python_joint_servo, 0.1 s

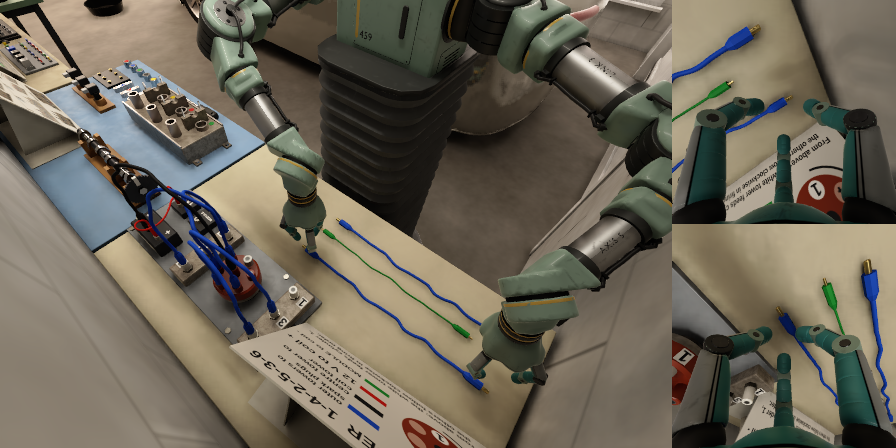R joints 89 -7 -123 78 115 -67 -17, 459 89 894, 0 1 -100, -48 88 1, 33, tips 0 -24 147, 21 12 146, -21 12 147. L joints 80 71 -104 87 99 -83 -44, 440 561 919, 0 21 -98, -2 98 21, 51, tips 0 34 147, 29 -17 147, -29 -17 146. Torso joints 475. Base. Camera 749 421 1535, -46 -38 -80, -66 75 2
right.servo_j([1.560, -0.124, -2.153, 1.368, 2.009, -1.162, -0.299])
right.gripper.move(0.033)
right.move_thumb(0.000, -0.024, 0.147)
right.move_index(0.021, 0.012, 0.146)
right.move_middle(-0.021, 0.012, 0.147)
left.servo_j([1.394, 1.236, -1.817, 1.511, 1.729, -1.450, -0.764])
left.gripper.move(0.051)
left.move_thumb(0.000, 0.034, 0.147)
left.move_index(0.029, -0.017, 0.147)
left.move_middle(-0.029, -0.017, 0.146)
torso.move(0.475)
base.move(0.000, 0.000, 0.000)

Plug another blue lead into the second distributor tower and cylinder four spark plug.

right.servo_j([1.536, -0.153, -2.154, 1.325, 2.005, -1.170, -0.318])
right.move_thumb(0.000, -0.025, 0.147)
right.move_middle(-0.021, 0.012, 0.146)
left.servo_j([1.393, 1.227, -1.852, 1.457, 1.719, -1.397, -0.835])
torso.move(0.476)
